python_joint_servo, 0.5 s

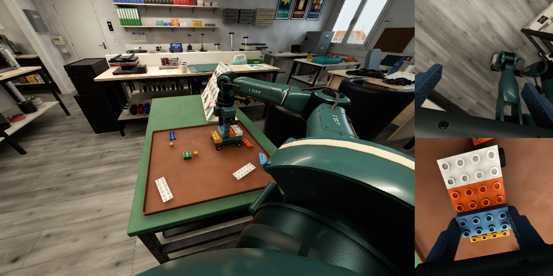R joints 89 79 -85 93 -89 95 -47, 420 -477 946, -1 1 -100, -87 48 1, 62. L joints 133 89 -108 137 109 -106 50, 272 331 1024, 1 0 -100, 1 -100 0, 110. Torso joints 355. Base. Head -44 37. Camera 92 -60 1296, 57 -55 -60, -69 -72 0
right.servo_j([1.560, 1.386, -1.482, 1.629, -1.561, 1.654, -0.822])
right.gripper.move(0.062)
left.servo_j([2.320, 1.559, -1.886, 2.383, 1.895, -1.848, 0.878])
left.gripper.move(0.110)
torso.move(0.355)
base.move(0.000, 0.000, 0.000)
head.move(-0.766, 0.649)

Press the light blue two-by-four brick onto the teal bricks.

right.servo_j([1.552, 1.400, -1.483, 1.637, -1.565, 1.634, -0.818])
right.gripper.move(0.053)
left.servo_j([2.319, 1.560, -1.887, 2.384, 1.894, -1.847, 0.878])
